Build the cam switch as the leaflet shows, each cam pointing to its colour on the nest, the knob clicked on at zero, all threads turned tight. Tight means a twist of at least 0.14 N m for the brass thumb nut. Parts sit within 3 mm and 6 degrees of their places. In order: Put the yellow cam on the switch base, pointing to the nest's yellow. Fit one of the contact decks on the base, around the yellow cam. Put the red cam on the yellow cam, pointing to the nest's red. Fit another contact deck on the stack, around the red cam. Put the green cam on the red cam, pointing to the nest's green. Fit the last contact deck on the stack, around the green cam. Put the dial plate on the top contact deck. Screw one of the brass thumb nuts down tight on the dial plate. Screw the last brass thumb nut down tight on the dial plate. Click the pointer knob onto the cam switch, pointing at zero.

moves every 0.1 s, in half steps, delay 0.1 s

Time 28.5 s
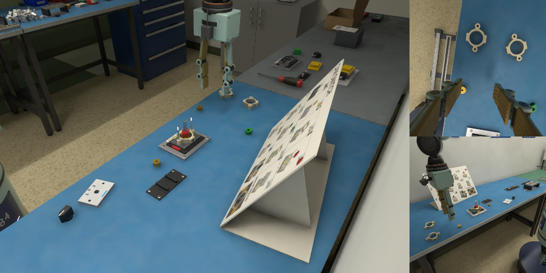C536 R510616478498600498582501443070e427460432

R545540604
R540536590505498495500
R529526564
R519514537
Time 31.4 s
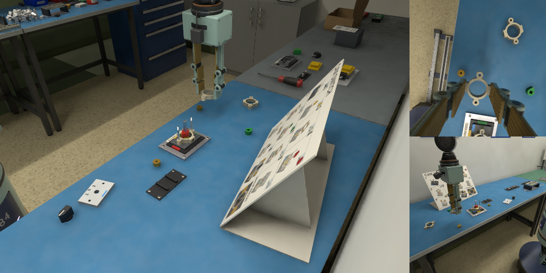C536 R502612460502600502582500442053e420452422

R455482396
R454490398
R455498402495502505500
R460502410
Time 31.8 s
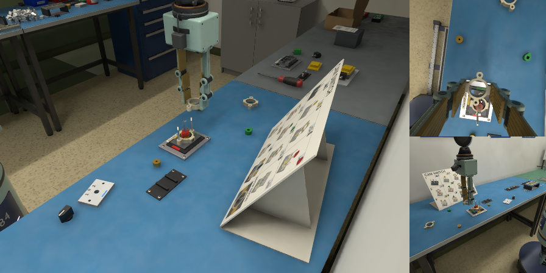C536 R492608438502600502581500441053e410443409

R470506432495502503500
R481506457
R492504480
hold
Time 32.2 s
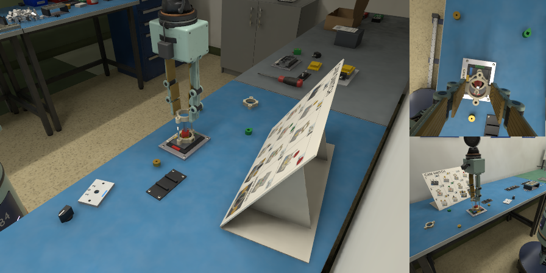C536 R486609425501600501580500440053e406439402

hold
hold
R500508500
R500514500
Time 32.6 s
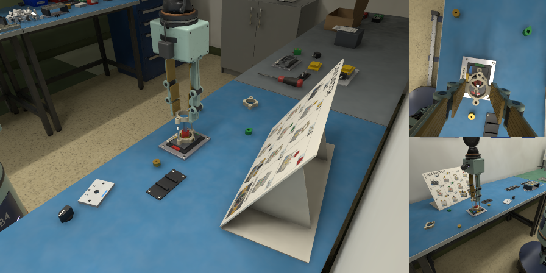C536 R486609424500600500580500440053e407439402

R500516500
R500514500
R500522500
R500532500
